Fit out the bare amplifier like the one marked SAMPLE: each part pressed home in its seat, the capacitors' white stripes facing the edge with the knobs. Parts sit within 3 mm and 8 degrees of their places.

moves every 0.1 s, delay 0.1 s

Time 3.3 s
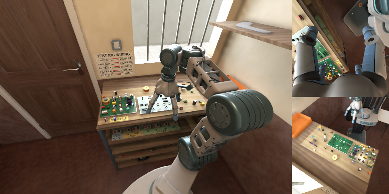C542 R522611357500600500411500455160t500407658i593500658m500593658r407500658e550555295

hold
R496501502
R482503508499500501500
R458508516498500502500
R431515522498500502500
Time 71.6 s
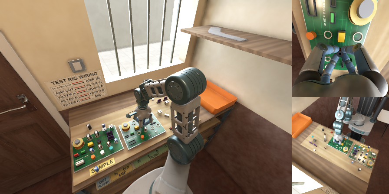C542 R493666370499600501522499598016t500482656i516500657m500516657r482500656e528556323

R500508500
R501508500
R500507500
R500505500
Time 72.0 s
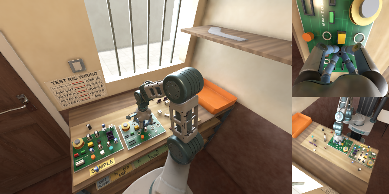C542 R493670370499600501522499598016t500482656i516500657m500516657r482500656e527557325

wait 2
R500501500t500506498i491500496m500491496r508500497
R500500500t500500501i500500501m500500499r500500501
Rt500498500i502500500m500502500r498500500
Rt500496500i504500500m500504500r496500500
R500500500t500489499i513500499m500512500r489500499
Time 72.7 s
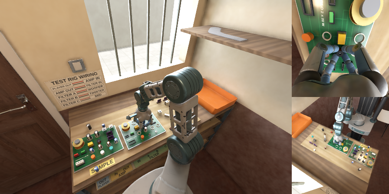C542 R493670370499600501522499598020t500480657i518500658m500519658r480500657e527557325

R500497500t500484500i519500499m500517500r483500500
R500488500t500489500i515500499m500513500r488500500
R500479500i507500500r494500501
R500474500
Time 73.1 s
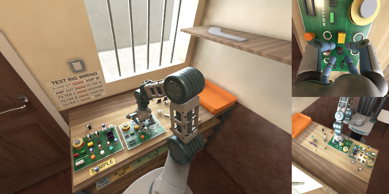C542 R493666370499600501522499598048t500466657i534500657m500533658r466500657e527557324

R501474501500499500500
R508483508500494499500
R519494518499488499500
R534500533499479499500
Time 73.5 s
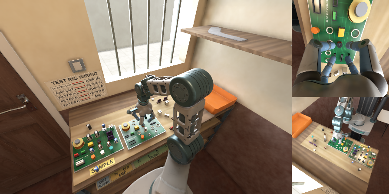C542 R496658372499600501516499599049t500466657i535500657m500534658r466500658e531555320

R547502545500470499500
R554504550500466499500
R553507549500467500500
R542507539500474500500
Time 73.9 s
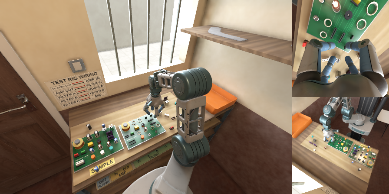C542 R515659390500600500474500597049t500466657i534500657m500534658r466500658e535558328

R528506525501482499500
R512503512501491499500
R503501504
hold
